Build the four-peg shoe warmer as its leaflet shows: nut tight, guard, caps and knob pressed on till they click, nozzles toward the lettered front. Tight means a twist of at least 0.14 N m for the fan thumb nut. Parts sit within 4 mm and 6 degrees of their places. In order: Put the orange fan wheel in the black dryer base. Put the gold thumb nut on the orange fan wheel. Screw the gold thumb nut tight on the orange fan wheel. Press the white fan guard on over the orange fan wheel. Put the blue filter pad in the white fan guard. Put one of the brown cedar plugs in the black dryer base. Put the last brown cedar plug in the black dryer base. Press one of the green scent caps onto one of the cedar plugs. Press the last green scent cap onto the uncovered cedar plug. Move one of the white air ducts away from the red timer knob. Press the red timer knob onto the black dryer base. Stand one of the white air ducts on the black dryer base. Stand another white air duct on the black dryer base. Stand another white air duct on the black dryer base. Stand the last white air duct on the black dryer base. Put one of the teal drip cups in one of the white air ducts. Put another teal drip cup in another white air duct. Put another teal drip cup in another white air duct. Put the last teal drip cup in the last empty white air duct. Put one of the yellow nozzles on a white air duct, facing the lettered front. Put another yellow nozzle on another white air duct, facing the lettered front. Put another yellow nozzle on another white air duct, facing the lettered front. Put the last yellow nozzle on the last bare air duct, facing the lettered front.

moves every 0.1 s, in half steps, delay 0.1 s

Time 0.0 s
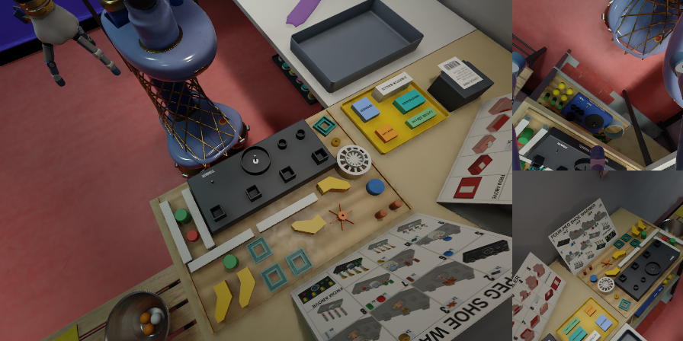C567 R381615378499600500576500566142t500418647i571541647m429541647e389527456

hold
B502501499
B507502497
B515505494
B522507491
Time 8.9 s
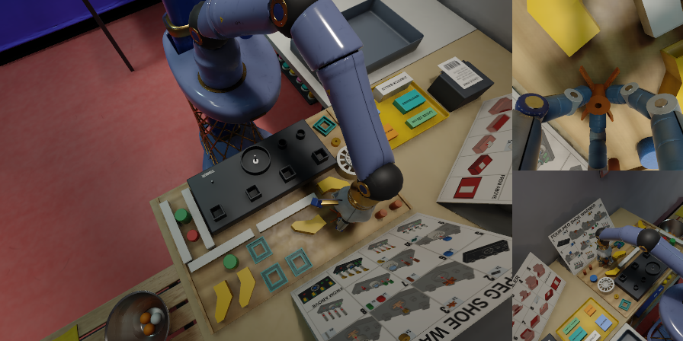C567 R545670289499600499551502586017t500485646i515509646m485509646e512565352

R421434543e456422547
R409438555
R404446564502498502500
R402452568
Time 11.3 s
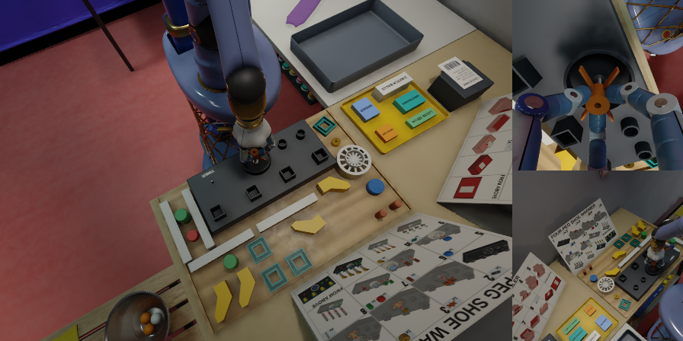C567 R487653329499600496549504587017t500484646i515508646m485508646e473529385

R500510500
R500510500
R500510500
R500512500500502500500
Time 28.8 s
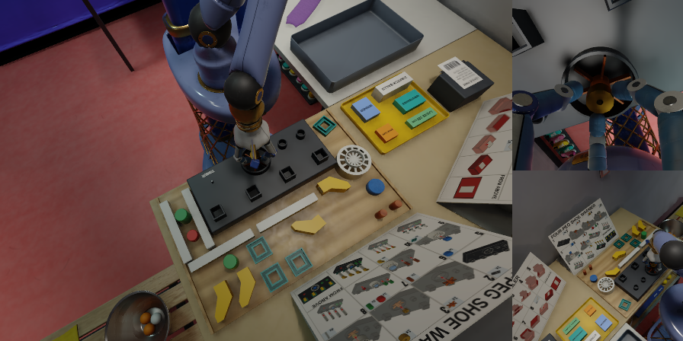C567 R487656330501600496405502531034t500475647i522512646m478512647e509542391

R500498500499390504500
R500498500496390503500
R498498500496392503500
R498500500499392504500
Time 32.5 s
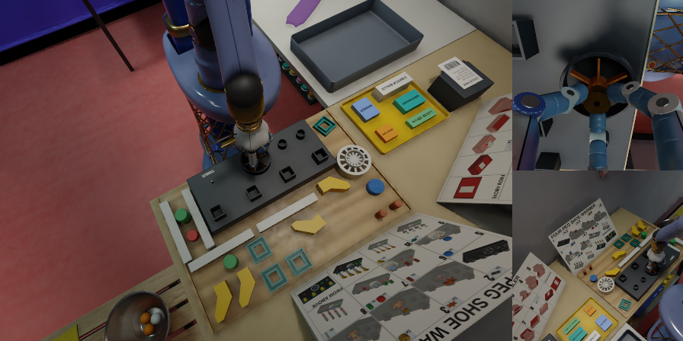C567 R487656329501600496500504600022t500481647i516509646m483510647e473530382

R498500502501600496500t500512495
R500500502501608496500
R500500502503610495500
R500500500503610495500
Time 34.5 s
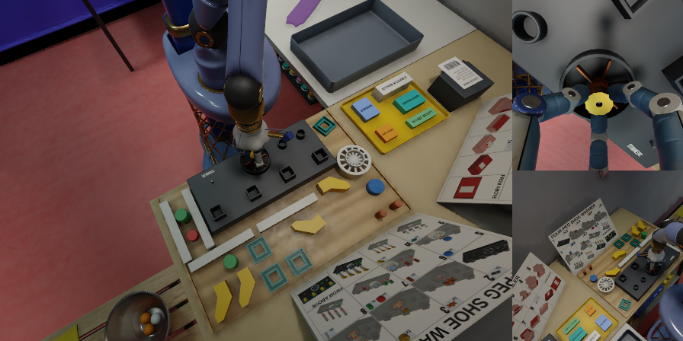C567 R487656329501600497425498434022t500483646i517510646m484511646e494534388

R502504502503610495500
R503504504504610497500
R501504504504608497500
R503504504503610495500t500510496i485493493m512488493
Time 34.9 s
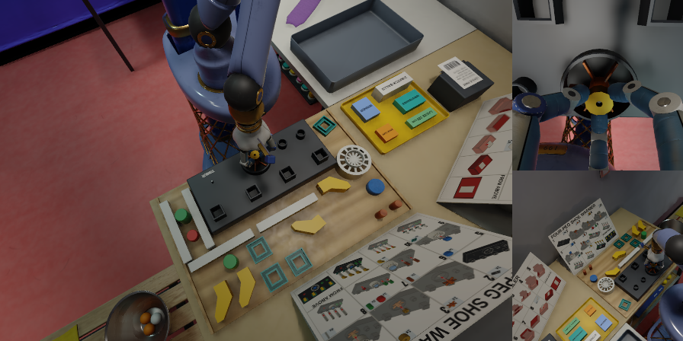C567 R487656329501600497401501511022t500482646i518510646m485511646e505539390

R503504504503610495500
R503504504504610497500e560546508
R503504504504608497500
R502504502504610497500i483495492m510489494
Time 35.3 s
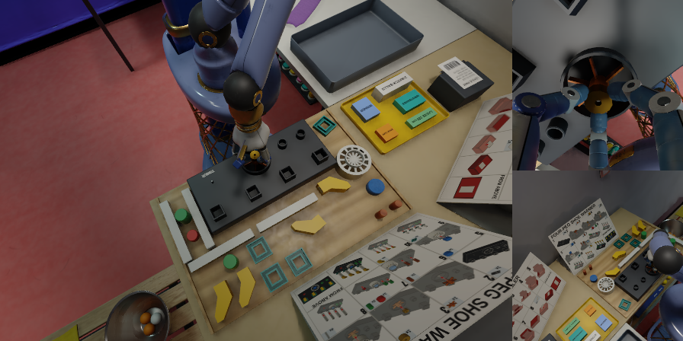C567 R487656329501600496440504580022t500481647i518509646m485510646e517547392

R502504502503610495500
R503504504503610495500
R503504504504582497500e533540502
R503504504502536500500i485495494m512492494
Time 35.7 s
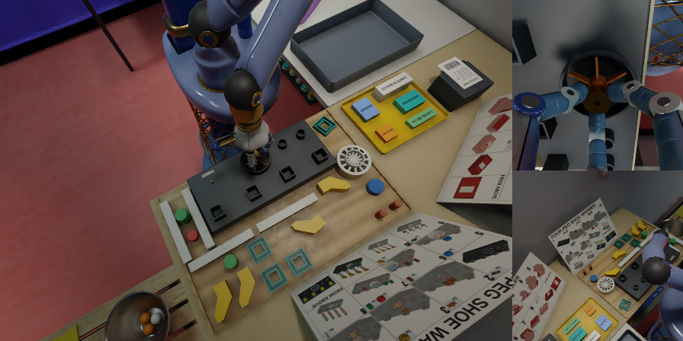C567 R486656329501600495519504598022t500480647i517509645m484508646e526557393

hold
R502504502502500498500
hold
R500500500500500500500
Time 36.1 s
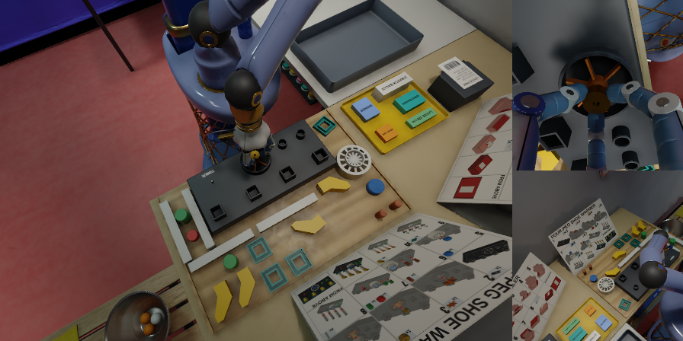C567 R486656329501600495535504594022t500480647i516509646m484508646e528559394

hold
Rt500513494i487494493m513492493
hold
hold
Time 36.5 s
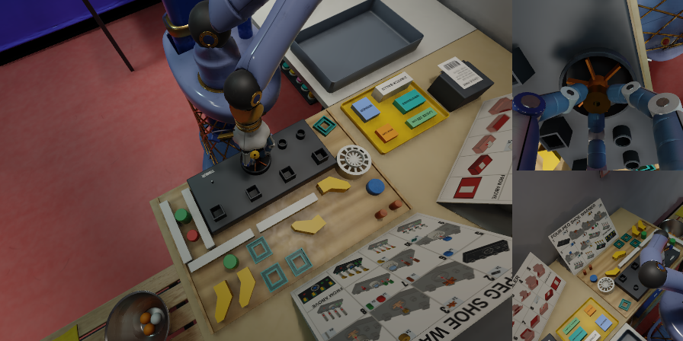C567 R486656329501600495536504593022t500481647i516509646m483508647e528559394

R500500500500500500500
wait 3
Rt500508497i492495496m509495496
R502502502502498500500t500502499i498499499m502499499
R505504503t500499500i501500500m499500500
R505504503502498500500t500499500i501501500m499501500
Rt500499500i501501500m498501500
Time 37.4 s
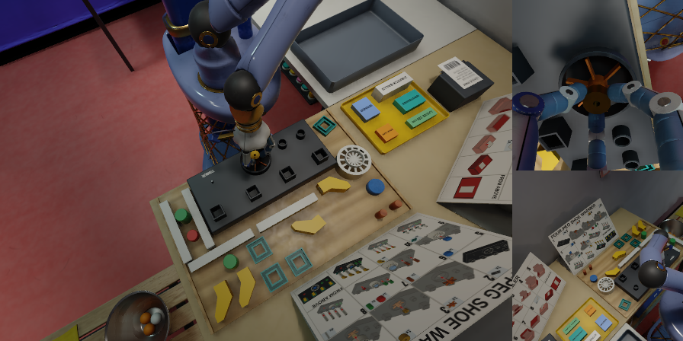C567 R487656329501600496535504594025t500478647i518510646m483508647e528559393

Rt500499499i501502500m497502500
Rt500497499i503502500m496502500
hold
Ri501500500
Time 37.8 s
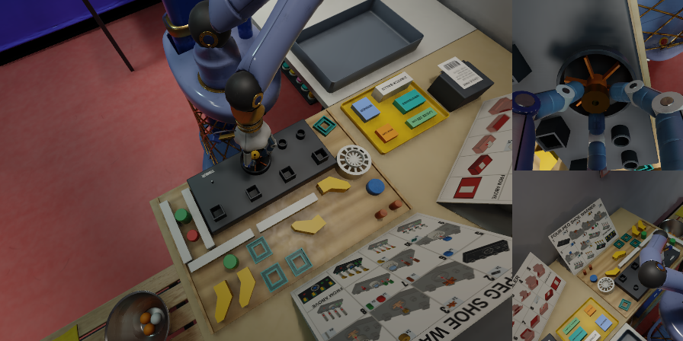C567 R487656330501600496535503594030t500476647i519511646m480510647e528559393

Rm499501500
R498500500498486500500t500501500i500500501m499501500
R498500500498444500500m500501500
R500500500498408502500i501501500m500501500
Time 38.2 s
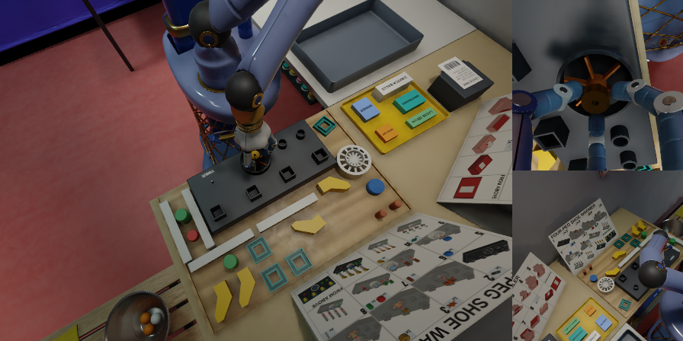C567 R487656330501600496531504595033t500474647i521512646m478511647e528559393

R500498498497394505500
R500498500497392505500
R500498500496392503500
R500500500496390503500
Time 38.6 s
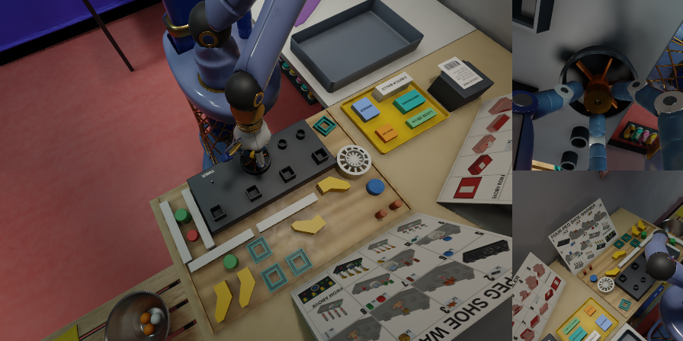C567 R487656330501600496458503591034t500475647i521512646m478512647e520550392

R498500500496390503500
R500498500497390505500e453468492
R500498500497390505500
R500498500497390505500
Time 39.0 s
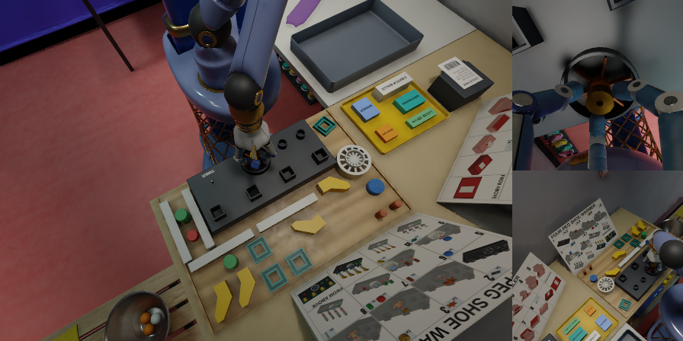C567 R487656330501600496402501519034t500475647i522513646m478512647e506539390

R498498500498392502500
R498500500498392502500
R500500500497392505500
R500498500497390505500
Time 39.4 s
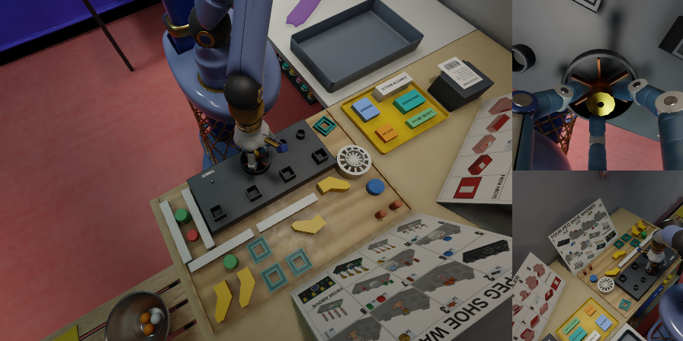C567 R487657330501600496419499441034t500475647i522513646m478512647e494534387

R498498500499392504500
R498498498499392504500
R500498498499390504500
R500498500498392502500
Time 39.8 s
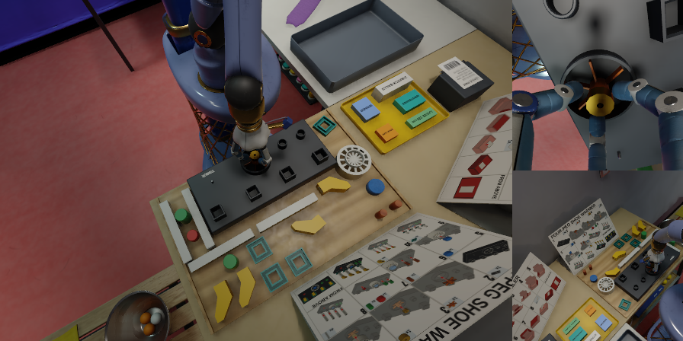C567 R487656330500600496489496401034t500475647i522513646m478512647e486531385

R500500500498392502500
R500500500497390505500e483496496
R500500500497390505500
R500498500499392504500
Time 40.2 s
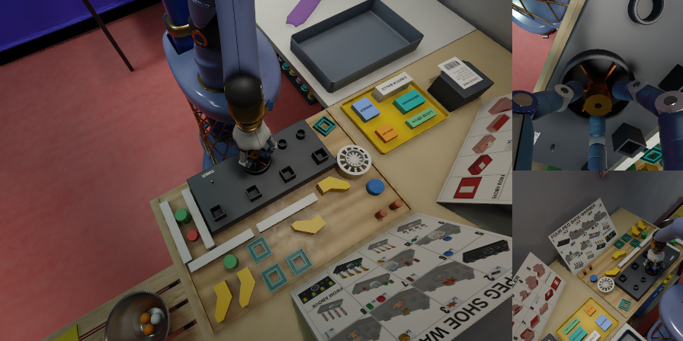C567 R487656330501600496558497419034t500475647i522513646m478512647e482531384

R498498498499390504500
R498500500499390504500
R500500500499390504500
R500500500499390504500
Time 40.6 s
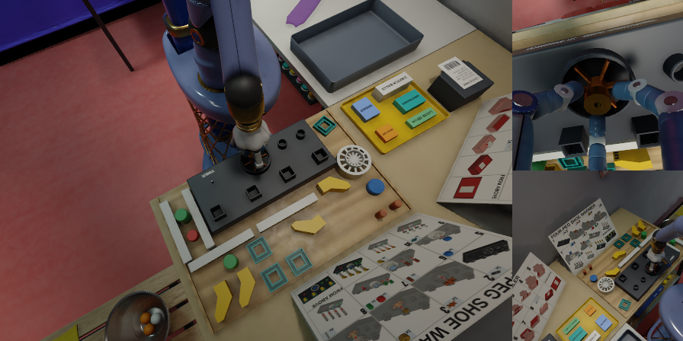C567 R487656330501600496600499498034t500475647i522513646m478512647e477530383

R500498500497390505500
R500498500497390505500
R498500500499392504500
R498500498499392504500
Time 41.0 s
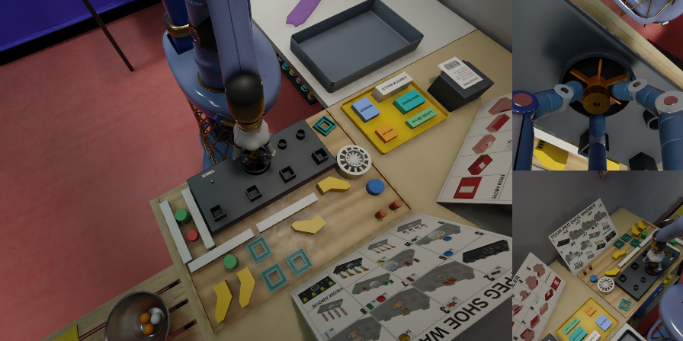C567 R487656330501600496576502565034t500475647i522513646m478512647e475530382

R500500500499392504500
R500498500499404504500t500504500i497498500m504498500
R500498500498446502500t500505500m505497500
R500500500500484500500t500505500i497498501m505497500
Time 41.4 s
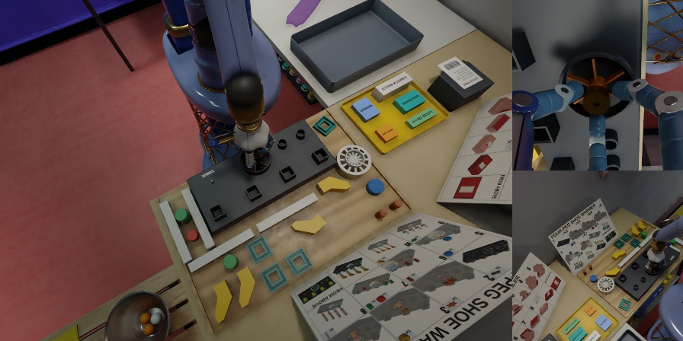C567 R487656330501600496507504600032t500476647i521512646m479512647e473529381

Ri496498501m505497500
Rt500500499i496498500m501500499
Ri495497499
Rt500505498i495497497m506496497
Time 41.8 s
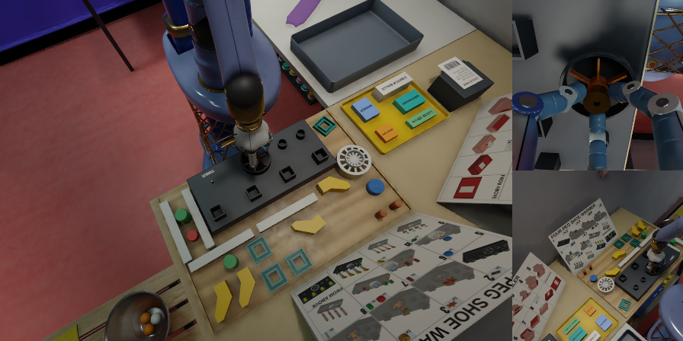C567 R487656330501600496500504600026t500478647i517510647m482510647e473529381

Rt500510497i492495495m511493495
Rt500510497i491495495m512493495
R500500500500514500500
R500500500500554498500m511493495
R500500500501592496500m511492495e513502506
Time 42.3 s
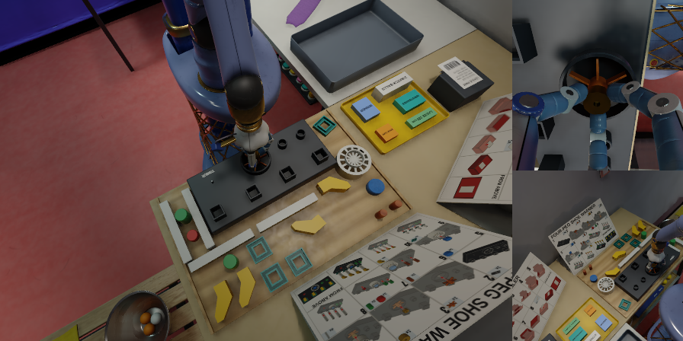C567 R487656330501600496510504599023t500480647i517509646m483510647e473530381

R500500502501608496500t500510496i489494495m511491494
R500500502501608496500i488493494m513490493
R500500500503610495500t500512495i486493493m514490492
R500500500503610495500m515490492
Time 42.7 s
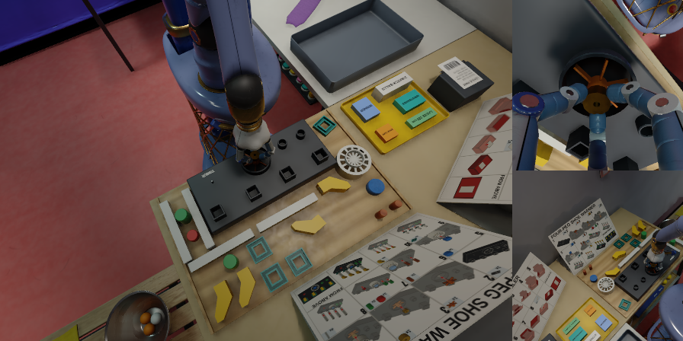C567 R487656330501600496578502562023t500480647i516509646m483510647e475530383

R500500500501610496500
R500500502501610496500e519502503
R500500502503610495500
R500500502503610495500
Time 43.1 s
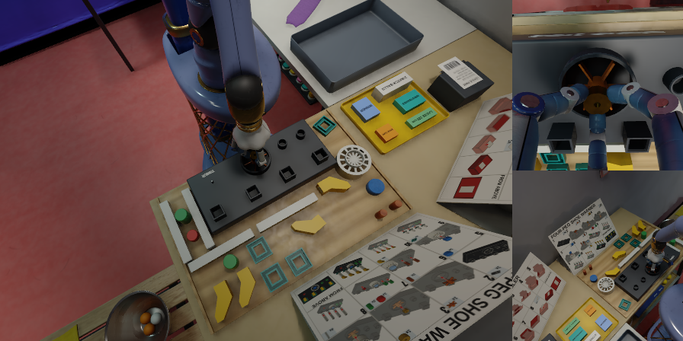C567 R487656330500600496599499485022t500481646i516510646m483510647e478530383

R500500502501610496500
R500502502501610496500
R500502502503608495500e525506507
R500502502503610495500i488491493
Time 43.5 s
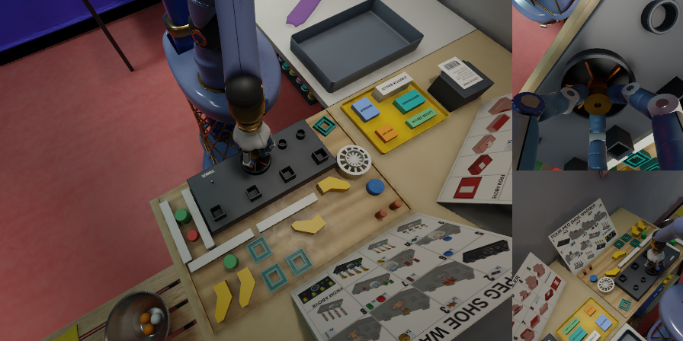C567 R487656329500600496555497416022t500482646i516511646m483510647e481531384

R500502502501608496500
R500502502501610496500
R502502502503610495500e535508507
R502502502503610495500
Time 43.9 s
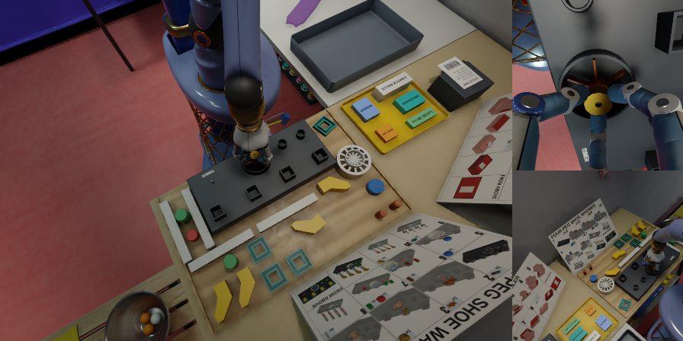C567 R487656329500600497466497406022t500482646i517510646m484511647e489533386

R503502504501610496500
R501502504501610496500e546516512
R502504502503608495500
R502504502503608495500i485492493m513488493
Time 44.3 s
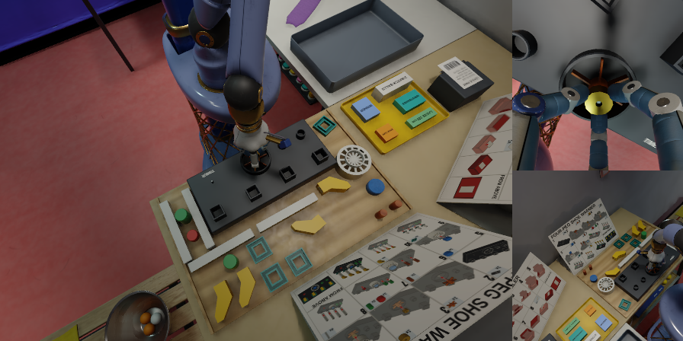C567 R487656329501600496412499453022t500482646i517510647m484511646e496535388

R503504504503610495500
R503504504504610497500e558534512
R503504504504608497500
R503504504504610497500
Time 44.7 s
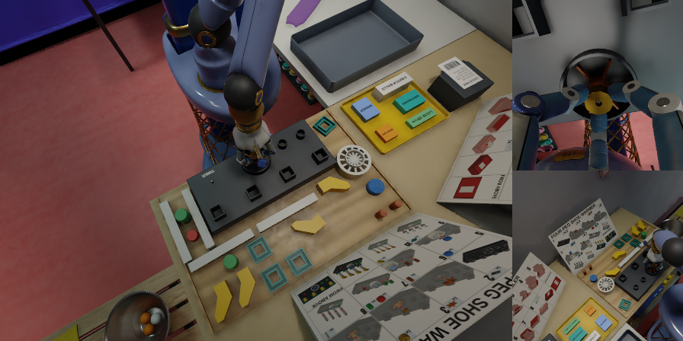C567 R487656329501600497405502533022t500482646i518510647m485510646e507540390

R503504504503610495500
R502504502503610495500
R503504504504608497500e553548505
R503506504504608497500i483494492m511489493
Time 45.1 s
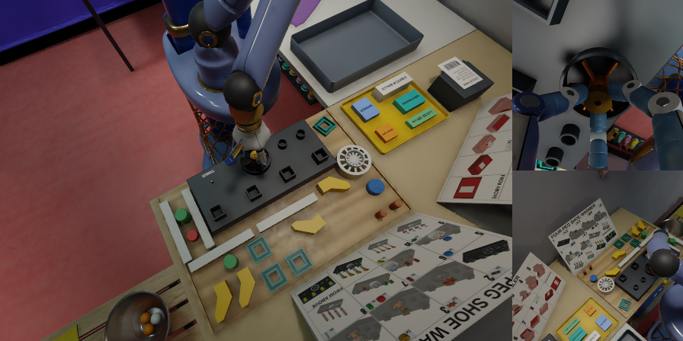C567 R487656329501600496470504595022t500481647i518509647m485509646e521551393

R503506504503610495500
R502504502503596495500
R502504502504556497500
hold
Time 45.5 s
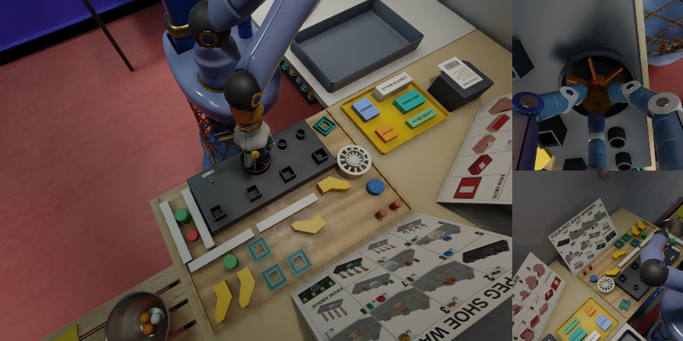C567 R487656329501600496534504594022t500480647i517509646m484507646e528558393

hold
R500500500500500500500i485494494m513492494
hold
hold
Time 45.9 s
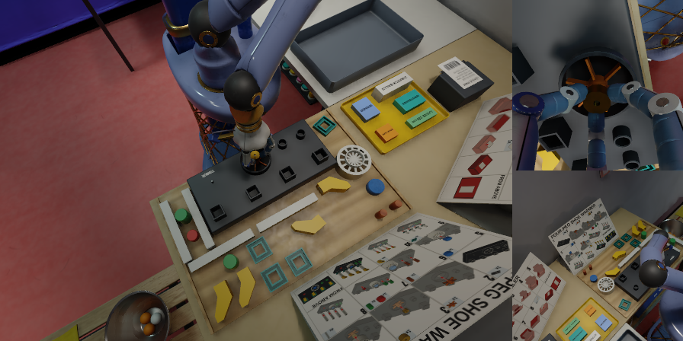C567 R486656329501600495536504593022t500480647i516510646m484508647e528559393

Ri486493493m513492493
hold
R500500500500500500500
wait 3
Rt500507497i491495496m508495496
R502504502502498500500t500501499i498499499m502499499
R505506503t500499500i501500500m499500500
R503504504500498500500t500499500i501501500m499501500
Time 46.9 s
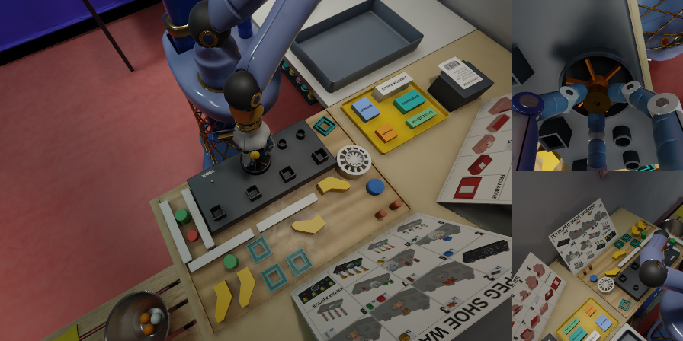C567 R486656329501600496535504593023t500479647i517510647m483508647e528559393

Rt500499500i501501500m498502500
Rt500499500i502502500m497502500
Rt500497499i503502500m495503500
Rt500497499m496503500
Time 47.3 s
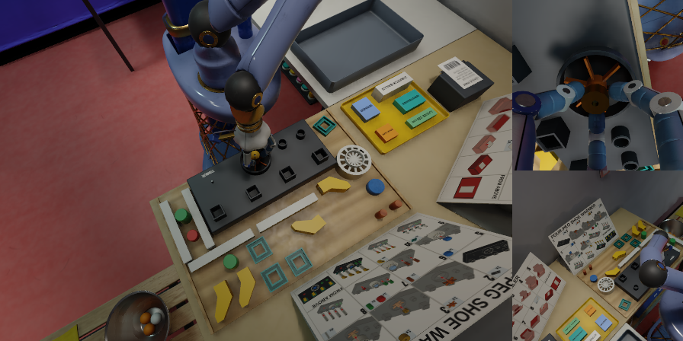C567 R487657330501600496535504594029t500476647i519511647m481510647e528559393

R500500500m498502500
Rt500501500
R500500498500482500500
R500500500498440502500
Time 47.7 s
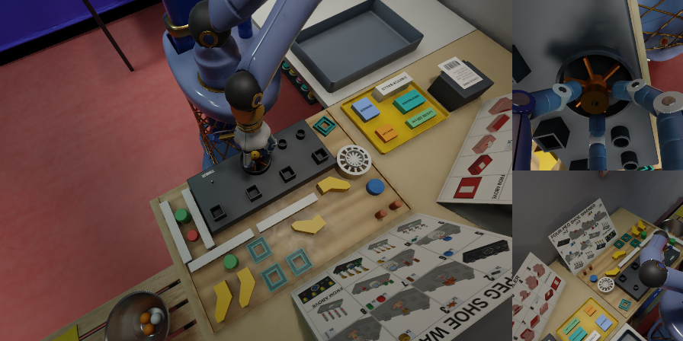C567 R487657330501600496535504594034t500474646i521512647m478512647e528559393

R500500500498406502500
R500498500496392503500
R498498498496390503500
R498498500497390505500
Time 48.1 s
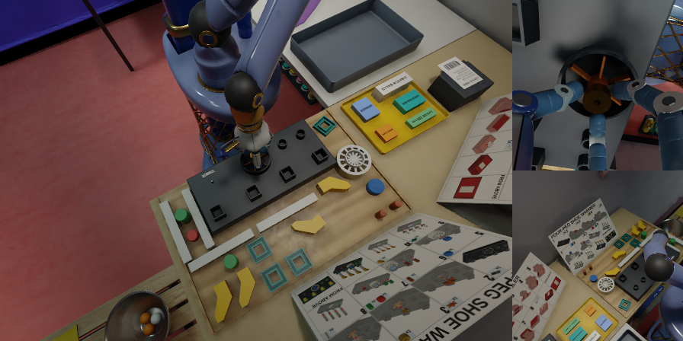C567 R487657330501600496475504597034t500475646i521512647m478512647e521551392

R500498500497392505500
R500500500496392503500e455466494
R500500500496390503500
R500498500497390505500
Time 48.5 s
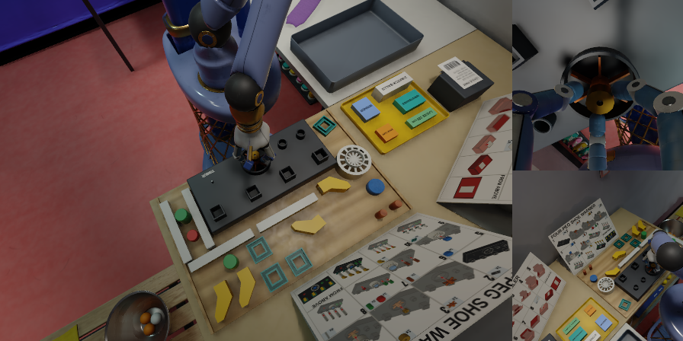C567 R487657330501600497407502537034t500475646i521512647m478512647e508541390

R498498500497392505500
R500498500498392502500
R500498500499392504500
R500498500497390505500
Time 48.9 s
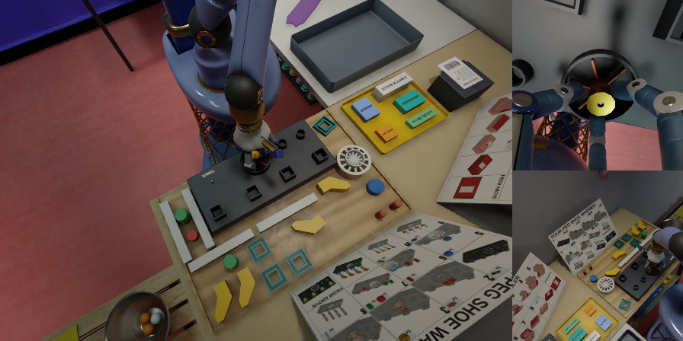C567 R487657330501600497406500466034t500475646i522512647m478512647e499536388

R498500500496390503500
R498500498498392502500
R500498498499392504500
R500498500497392505500
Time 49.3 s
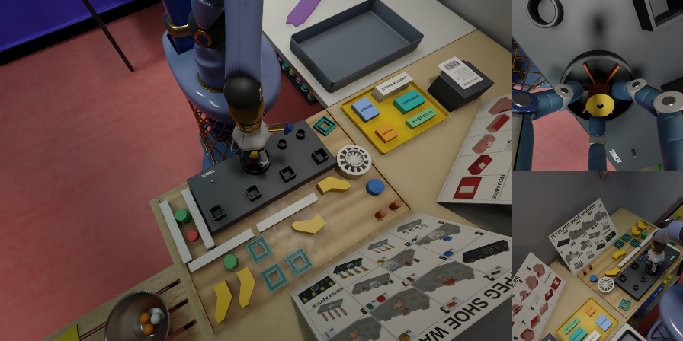C567 R487657330501600496462497408034t500475646i522512647m478512647e489532386

R498498500497392505500
R498500500499392504500
R500500500499390504500
R500498500499392504500
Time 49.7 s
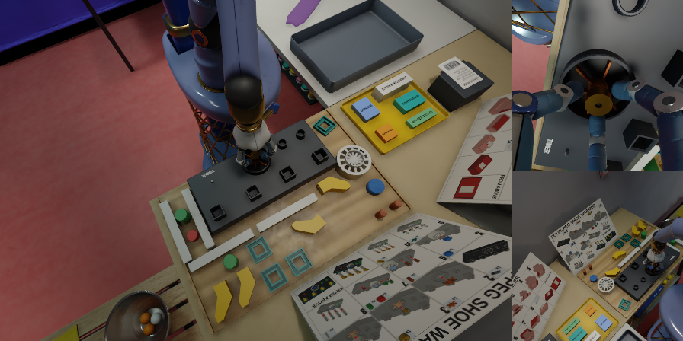C567 R487657330500600496551497414034t500475646i522512647m478512647e481531384

R500498500499392504500
R500500500499392504500
R500500498499392504500
R498498500499390504500
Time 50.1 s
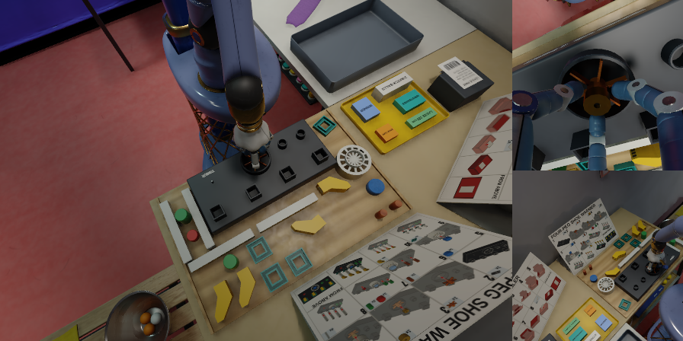C567 R487657330500600496598499479034t500475646i522512647m478512647e478530382

R498498500499390504500
R500500500499390504500
R500500500499390504500
R500500500499392504500
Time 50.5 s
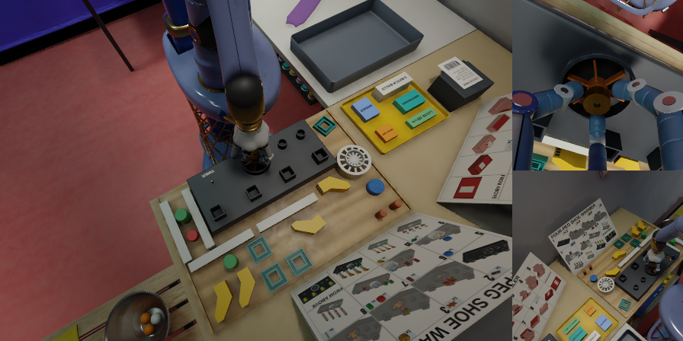C567 R487657330500600497587501550034t500475646i522512647m478512647e475530382

R498500500499390504500
R500500500498390502500e496498501
R500498500498408502500t500504500i496497500m505498500
R500498500498450502500t500505500i495497500m505497500
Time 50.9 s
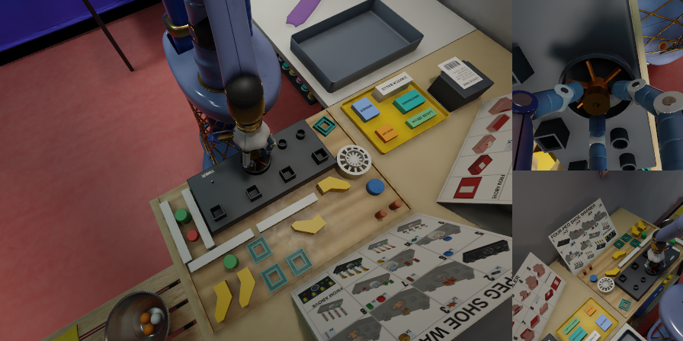C567 R487657330501600497522503597034t500475646i522512647m478512647e474530381

Rt500505500i495497500m505497500
Rt500499500i495497500
Rt500501500i498499499m503498499
Rt500506497i493496496m508495496
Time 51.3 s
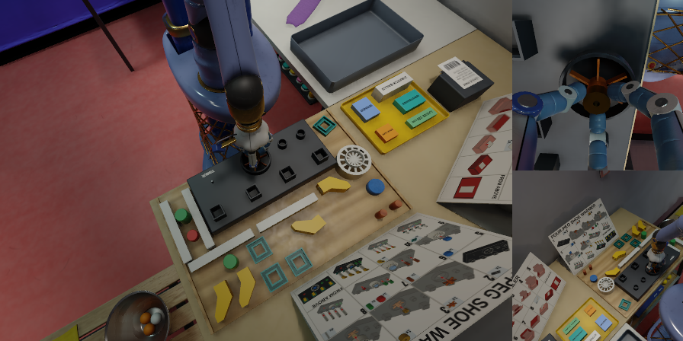C567 R487657330501600496500504600026t500478647i517509647m482510648e473530381

Rt500510496i490495494m512493494
hold
R500500500
R500500500500518500500i491495496m510493495
R500500500502562498500
R500500500501598496500
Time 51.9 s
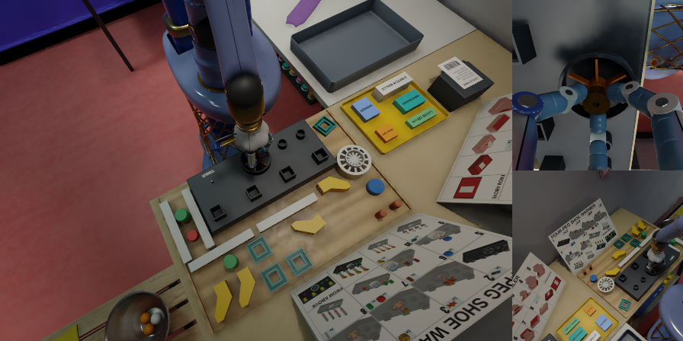C567 R487657330501600496521503598023t500480646i517508646m483510647e474530381

R500500500501610496500t500509497i489495495m511492494
R500500500501614496500t500510496i487494494m513491493
R500500500501612496500t500511495i486493493m514490492
R500500500501612496500m514489492
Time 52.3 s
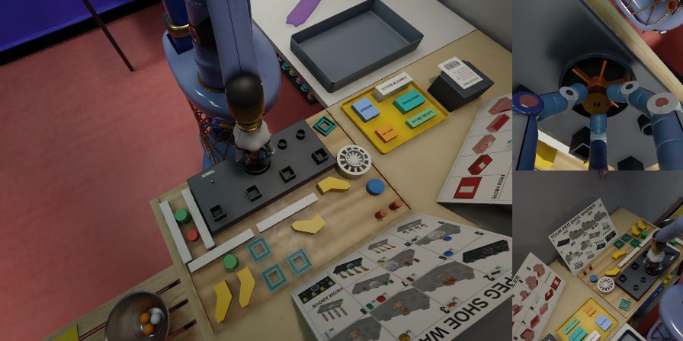C567 R487657330501600496581502558023t500480646i516509646m483511647e475530382

R500500500503614495500t500510496e519502503
R500500500503614495500
R500500500501612496500
R500502502501612496500
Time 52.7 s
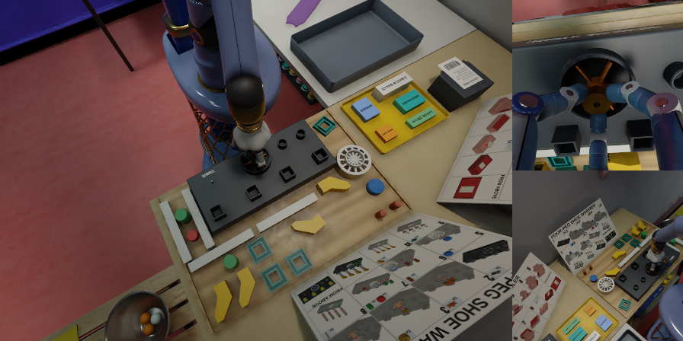C567 R487657330500600496597499477022t500481646i516509646m483511647e478530383

R500502502501612496500e521504505
R500502502503614495500
R500502502503612495500
R500502502501612496500e527506506
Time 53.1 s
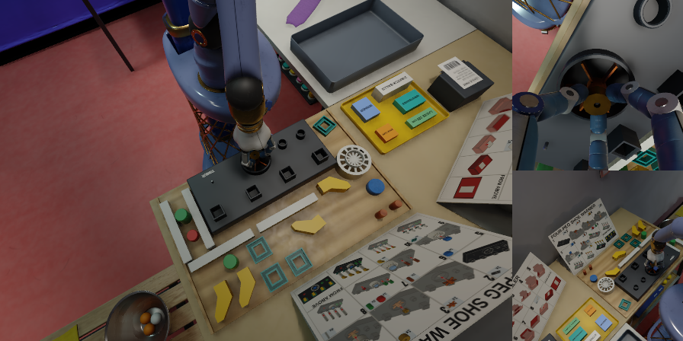C567 R487657329500600497546497411022t500481646i516509646m483511647e482531384

R500502502501614496500i486494493m513488492
R501502504503612495500
R501502504503612495500e536510509
R501502504501612496500
